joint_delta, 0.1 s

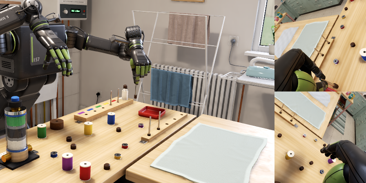R joints 94 62 -62 127 77 -98 61, 417 -232 241, 0 0 -100, 100 0 0, 96, tips 15 -12 123, 21 106 124, 4 106 125, -13 107 122, -28 104 102. L joints 74 39 -57 101 69 -78 19, 537 112 161, 3 -3 -100, -80 60 -4, 0, tips 15 -38 125, 16 -54 126, 7 -45 66, -10 -41 59, -22 -40 53. Torso joints 393. Base. Camera 1218 -1018 476, -49 83 -26, 85 53 6

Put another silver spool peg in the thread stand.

R501499500499500499500500 L475529501598527511506500t501493498i501507498m500500500r500501500l500500500 B500500500
